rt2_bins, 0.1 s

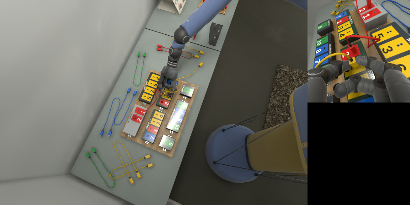R 705 -303 917, 21 65 -73, 72 -60 -33, 0, tips 0 -27 173, 15 2 169, -15 -26 118. Base. Camera 703 134 2005, 6 -32 -95, -100 -4 -5

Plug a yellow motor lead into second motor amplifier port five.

0 128 128 128 128 128 128 255 128 128 128 128 128 128 128 128 128 128 128 128
